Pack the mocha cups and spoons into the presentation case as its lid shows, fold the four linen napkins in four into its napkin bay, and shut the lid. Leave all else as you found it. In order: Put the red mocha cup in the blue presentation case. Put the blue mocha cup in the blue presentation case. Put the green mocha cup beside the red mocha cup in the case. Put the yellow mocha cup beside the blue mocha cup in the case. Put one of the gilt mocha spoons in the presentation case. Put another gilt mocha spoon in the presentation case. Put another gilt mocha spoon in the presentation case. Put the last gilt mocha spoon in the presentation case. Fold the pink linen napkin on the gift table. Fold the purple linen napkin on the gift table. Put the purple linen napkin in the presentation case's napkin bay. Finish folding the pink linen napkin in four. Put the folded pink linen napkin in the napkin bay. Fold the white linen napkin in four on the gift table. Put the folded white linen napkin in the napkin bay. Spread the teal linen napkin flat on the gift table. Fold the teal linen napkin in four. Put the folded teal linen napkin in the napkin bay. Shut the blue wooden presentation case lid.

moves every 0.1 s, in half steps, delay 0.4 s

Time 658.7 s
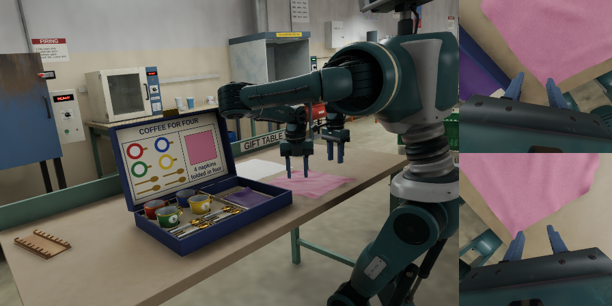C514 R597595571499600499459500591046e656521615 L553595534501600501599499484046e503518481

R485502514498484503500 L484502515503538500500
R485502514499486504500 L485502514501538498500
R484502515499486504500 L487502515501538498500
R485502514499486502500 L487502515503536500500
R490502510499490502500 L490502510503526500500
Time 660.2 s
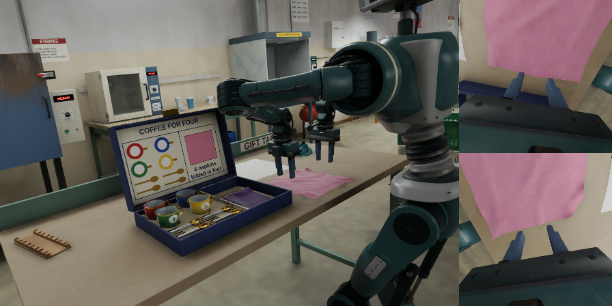C514 R589596579495600496435500576046e656520615 L545596542506600505564500424046e502515480

R501536488e488514496 L505536494
R502532491 L504532495
R499526494 L501528496
R501522498 L501522498e502506507
R500520500 L500520500
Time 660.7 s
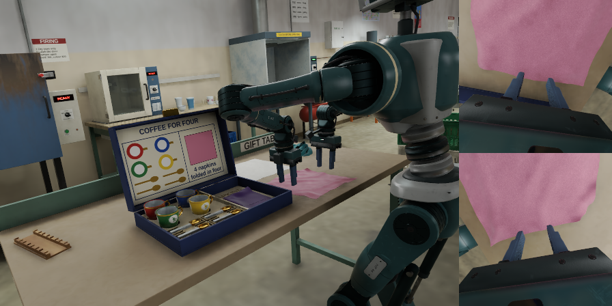C514 R589603576495600496436500577046e654524615 L546603540506600504564500423046e503519481

R500514500 L499514502
R498508499 L500508500
hold
R500508500
hold
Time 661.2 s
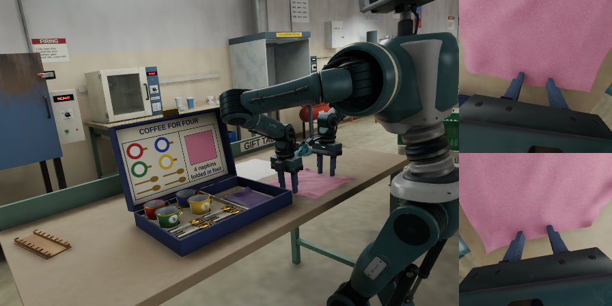C514 R590610575495600495436500577046e652527614 L547610540506600504564500423046e503522482

hold
R500506500500502500490 L500506500500500500490
R500506500502502501490 L500506500500500500490
R500506503502500501490 L498506499502500501490
R502508501500500500490 L498506499502500501490
R500508503500500500490 L498508499500500500490
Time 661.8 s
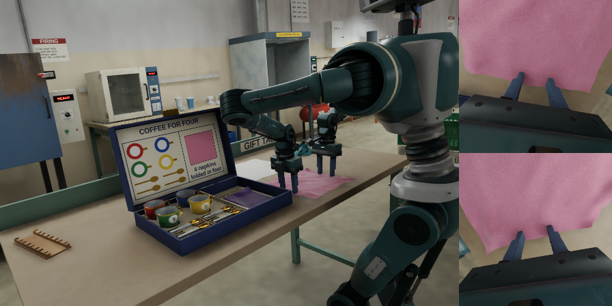C514 R589610575495600495436501577044e652527614 L547610540506600504564499423045e503522482

L499508502
hold
hold
R500506503500500500490 L500506500500500500490
R500506503500500500490 L500506500500500500490
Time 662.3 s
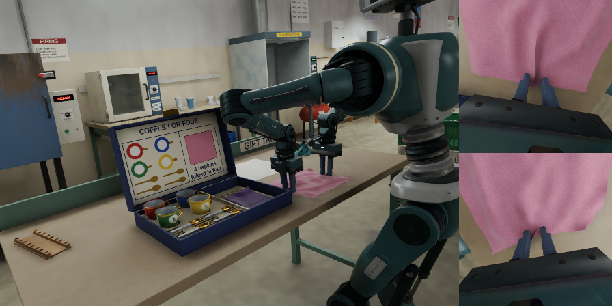C514 R590610575495600495436500577021e652528614 L547610540506600505564500423024e503522482

R499506502500500500494 L500506500500500500492
R500506500500500500494 L498506499500500500493
R502506501500500500495
R502506501
hold
